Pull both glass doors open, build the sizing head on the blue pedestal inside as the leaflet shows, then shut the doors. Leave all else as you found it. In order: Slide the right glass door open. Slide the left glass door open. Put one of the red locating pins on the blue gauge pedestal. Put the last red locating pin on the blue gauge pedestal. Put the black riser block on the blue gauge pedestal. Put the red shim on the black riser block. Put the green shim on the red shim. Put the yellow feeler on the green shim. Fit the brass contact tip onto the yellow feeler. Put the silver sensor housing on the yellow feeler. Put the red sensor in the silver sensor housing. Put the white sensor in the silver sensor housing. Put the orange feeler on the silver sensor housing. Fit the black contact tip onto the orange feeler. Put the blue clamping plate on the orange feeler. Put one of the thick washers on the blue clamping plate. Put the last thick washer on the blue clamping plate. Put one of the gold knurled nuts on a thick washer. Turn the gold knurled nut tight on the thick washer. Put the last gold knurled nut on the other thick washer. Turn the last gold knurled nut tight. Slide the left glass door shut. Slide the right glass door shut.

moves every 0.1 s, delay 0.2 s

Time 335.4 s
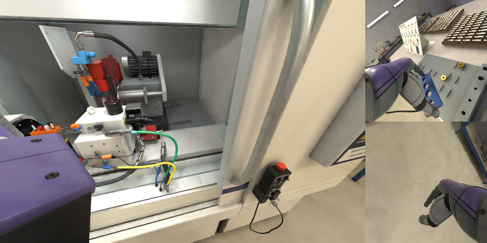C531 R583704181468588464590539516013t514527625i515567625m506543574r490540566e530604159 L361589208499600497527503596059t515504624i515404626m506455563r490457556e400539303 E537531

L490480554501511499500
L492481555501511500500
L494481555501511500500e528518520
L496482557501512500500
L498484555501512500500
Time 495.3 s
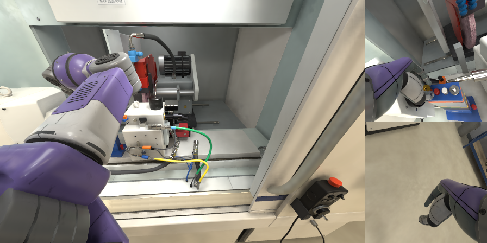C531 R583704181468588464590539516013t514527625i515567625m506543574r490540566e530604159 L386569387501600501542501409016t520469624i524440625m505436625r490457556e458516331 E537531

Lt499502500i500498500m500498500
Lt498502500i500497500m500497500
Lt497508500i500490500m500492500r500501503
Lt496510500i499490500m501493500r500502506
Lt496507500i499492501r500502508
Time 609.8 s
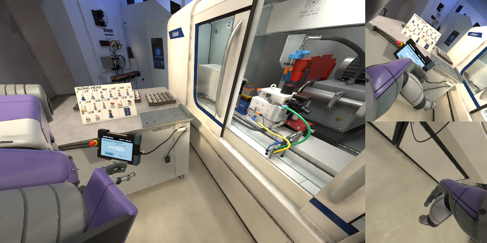C531 R583704181468588464590539516014t514527625i515567625m506544574r490540566e530604160 L446602325566538565571495430052t515487624i521419625m504419625r487419622e408528312 E537531

B514520523
B516524526
B518527529
B519530533
B521533537
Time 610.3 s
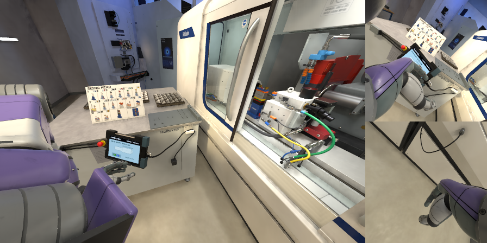C531 R583704181468588464590539516014t514527625i515567625m506544574r490540566e531604161 L446601325566538565571495430052t515487624i521419625m504419625r487419622e407528312 E537531

B523535540
B524536540
B526539543
B527541545
B527541545
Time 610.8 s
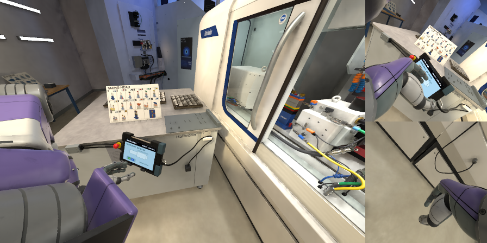C531 R583704181468588464590539516014t514527625i515567625m506544574r490540566e531604162 L446601325566538564571495430052t515487624i521419625m504419625r487419622e406528313 E537531

B527543546
B527542546
B527542546
B526541545
B526541545
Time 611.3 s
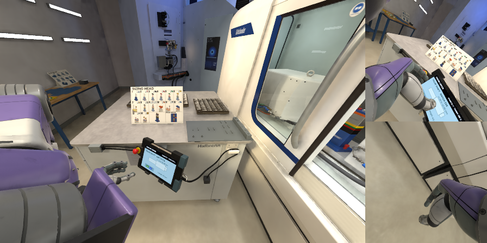C531 R584704181468588464590539516014t514527625i515567625m506544574r490540566e531604162 L447602325566538564571495430052t515487624i521419625m504419625r487419622e406528312 E537531

B526539544
B524537541
B523535539
B522533536
B520530533
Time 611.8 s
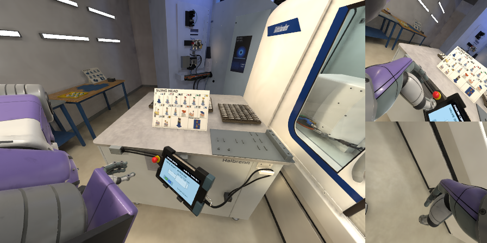C531 R583704181468588464590539516014t514527625i515567625m506544574r490540566e531604161 L446602325566538564571495430052t515487624i521419625m504419625r487419622e407528312 E537531

B518528531
B516525527
B514521523
B512517520
B510513516
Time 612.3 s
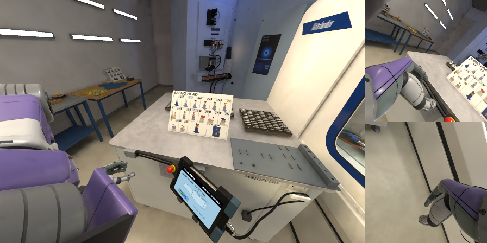C531 R584704181468588464590539516014t514527625i515567625m506544574r490540566e531604160 L447602325566538564571495430052t515487624i521419625m504419625r487419622e408528312 E537531

B507510511
B504506506
hold
hold
hold
